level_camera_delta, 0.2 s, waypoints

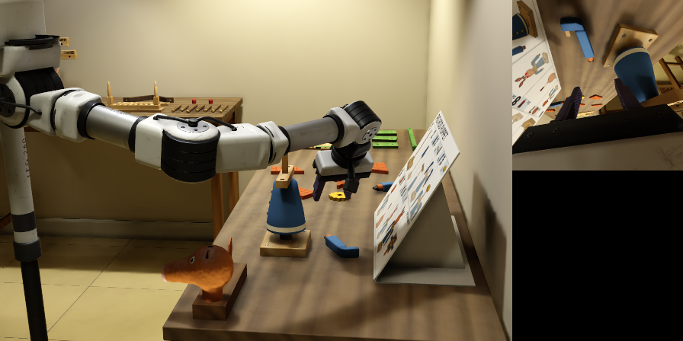R 151 461 1514, -17 80 58, -96 -1 -27, 60. Base. Camera 594, -1 26 97, 100 2 0

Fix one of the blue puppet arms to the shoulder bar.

R516557502505499501500 B500500500
